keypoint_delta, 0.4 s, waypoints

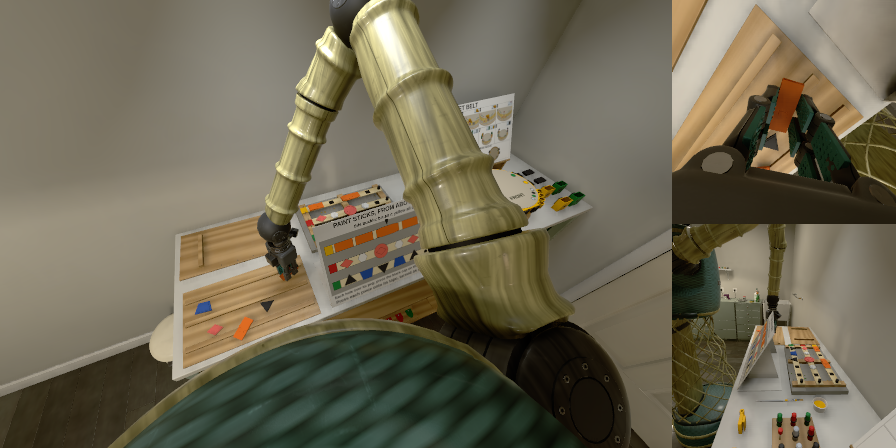R -163 724 408, 0 100 -1, 73 -1 -68, 24. Base. Head -27 50. Camera 818, 0 76 65, 100 0 0

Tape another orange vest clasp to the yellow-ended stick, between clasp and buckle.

R510500610511500503489500497 B500500500 E501500
